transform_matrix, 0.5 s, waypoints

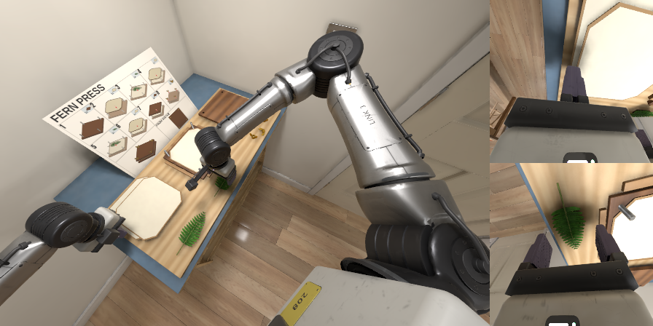R 442 -131 87, 0 0 -100, 94 34 0, 75. L 494 216 74, 1 0 -100, 36 -93 0, 0. Base. Camera 209 -41 605, 36 -31 -88, -65 -76 0
right matrix: -0.335 0.942 0.001 0.442 0.942 0.335 0.000 -0.131 0.000 0.001 -1.000 0.087; gripper: 0.075
left matrix: 0.932 0.361 0.007 0.494 0.361 -0.932 -0.002 0.216 0.006 0.004 -1.000 0.074; gripper: 0.000
base: 0.000 0.000 0.000

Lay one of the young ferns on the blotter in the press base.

right matrix: -0.360 0.933 0.001 0.439 0.933 0.360 0.000 -0.130 0.000 0.001 -1.000 0.084
left matrix: 0.932 0.362 0.004 0.493 0.362 -0.932 0.000 0.219 0.004 0.002 -1.000 0.074
